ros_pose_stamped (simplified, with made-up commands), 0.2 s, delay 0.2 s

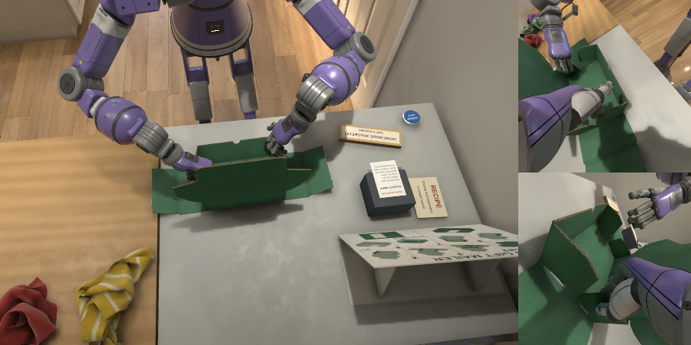R 493 -122 50, 50 -2 -87, 7 100 2, 0, tips 16 39 124, 22 52 126, 4 51 125, -12 51 121. L 425 159 115, -2 34 -94, -5 94 34, 0, tips 64 -96 80, 23 -80 105, 5 -84 111, -14 -78 106. Base. Camera 963 -50 1030, -45 9 -89, 21 98 -1
right_pose: {position: {x: 0.4926, y: -0.1216, z: 0.0499}, orientation: {x: 0.034, y: 0.966, z: 0.001, w: 0.258}}
right_gripper: {position: 0.0000}
right_thumb: {thumb_x: 0.0162, thumb_y: 0.0386, thumb_z: 0.1240}
right_index: {index_x: 0.0216, index_y: 0.0519, index_z: 0.1255}
right_middle: {middle_x: 0.0043, middle_y: 0.0514, middle_z: 0.1254}
right_ring: {ring_x: -0.0123, ring_y: 0.0506, ring_z: 0.1213}
left_pose: {position: {x: 0.4251, y: 0.1593, z: 0.1153}, orientation: {x: 0.025, y: -0.985, z: -0.173, w: 0.004}}
left_gripper: {position: 0.0000}
left_thumb: {thumb_x: 0.0642, thumb_y: -0.0959, thumb_z: 0.0797}
left_index: {index_x: 0.0233, index_y: -0.0805, index_z: 0.1049}
left_middle: {middle_x: 0.0048, middle_y: -0.0839, middle_z: 0.1111}
left_ring: {ring_x: -0.0136, ring_y: -0.0782, ring_z: 0.1061}
base: {forward: 0.0000, left: 0.0000, turn_left: 0.000}

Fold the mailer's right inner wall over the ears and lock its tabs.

right_pose: {position: {x: 0.4914, y: -0.1230, z: 0.0430}, orientation: {x: 0.034, y: 0.964, z: 0.001, w: 0.264}}
right_gripper: {position: 0.0001}
right_thumb: {thumb_x: 0.0195, thumb_y: 0.0516, thumb_z: 0.1197}
right_index: {index_x: 0.0204, index_y: 0.0428, index_z: 0.1218}
right_middle: {middle_x: 0.0045, middle_y: 0.0486, middle_z: 0.1242}
right_ring: {ring_x: -0.0121, ring_y: 0.0492, ring_z: 0.1207}
left_pose: {position: {x: 0.4503, y: 0.1616, z: 0.0791}, orientation: {x: 0.023, y: -0.985, z: -0.173, w: 0.007}}
left_thumb: {thumb_x: 0.0635, thumb_y: -0.0965, thumb_z: 0.0799}
left_index: {index_x: 0.0233, index_y: -0.0803, index_z: 0.1048}
left_middle: {middle_x: 0.0047, middle_y: -0.0837, middle_z: 0.1114}
left_ring: {ring_x: -0.0136, ring_y: -0.0781, ring_z: 0.1060}
